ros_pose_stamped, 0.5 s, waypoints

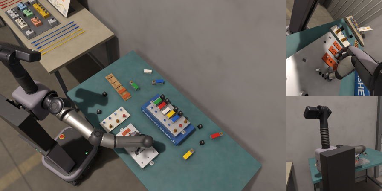R 210 -579 884, 0 2 -100, 29 96 2, 21, tips 13 16 91, 14 63 92, 6 36 62, -8 33 55. Base. Camera -221 -848 2323, 45 24 -86, 52 -85 4
pose: {position: {x: 0.2103, y: -0.5787, z: 0.8837}, orientation: {x: -0.144, y: -0.989, z: -0.009, w: 0.001}}
gripper: {position: 0.0207}
thumb: {thumb_x: 0.0133, thumb_y: 0.0162, thumb_z: 0.0907}
index: {index_x: 0.0135, index_y: 0.0628, index_z: 0.0916}
middle: {middle_x: 0.0055, middle_y: 0.0360, middle_z: 0.0621}
ring: {ring_x: -0.0081, ring_y: 0.0334, ring_z: 0.0549}
base: {forward: 0.0000, left: 0.0000, turn_left: 0.000}

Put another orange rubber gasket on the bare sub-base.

pose: {position: {x: 0.2096, y: -0.5788, z: 0.9168}, orientation: {x: -0.144, y: -0.990, z: -0.002, w: -0.001}}
thumb: {thumb_x: 0.0133, thumb_y: 0.0164, thumb_z: 0.0907}
index: {index_x: 0.0135, index_y: 0.0621, index_z: 0.0916}
middle: {middle_x: 0.0056, middle_y: 0.0362, middle_z: 0.0617}
ring: {ring_x: -0.0081, ring_y: 0.0336, ring_z: 0.0553}
base: {forward: -0.0001, left: -0.0001, turn_left: 0.000}
